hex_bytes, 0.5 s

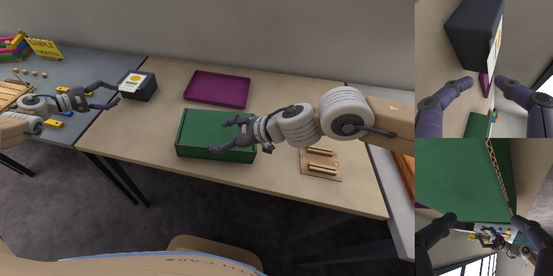R 35 423 333, -61 67 42, -48 11 -87, 71, tips 0 -44 146, 0 44 146. L -350 449 552, 75 26 61, 12 -96 27, 26, tips 0 22 146, 0 -21 147. Base. Head 13 52. Camera 526, 0 80 61, 100 0 0

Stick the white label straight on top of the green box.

7FA43B6F88B67A37FBA6580085D7FA8007977FA7FA86599181380680CF1780079B80080085D800800800800800800
